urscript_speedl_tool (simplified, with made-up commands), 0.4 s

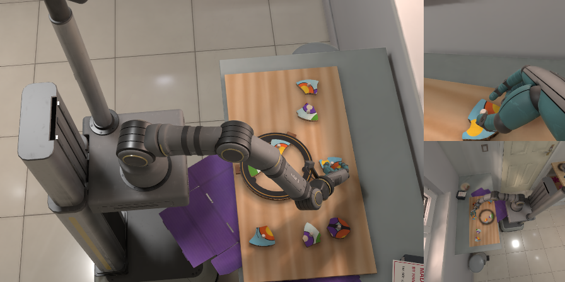R 322 1693 751, -2 65 76, 100 1 2, 16, tips 13 19 105, 12 59 106, 6 37 62. Base. Camera 2503, -3 90 44, 100 3 0

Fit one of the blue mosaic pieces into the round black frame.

speedl(in_tool([-0.011, 0.000, 0.026, 0.00, 0.00, 0.00]), a=5)
rq_move(237)
set_thumb([0.000, 0.019, 0.000])
set_index([0.003, -0.020, -0.002])
set_middle([0.000, 0.000, 0.000])
set_base([0.000, 0.000, 0.000])
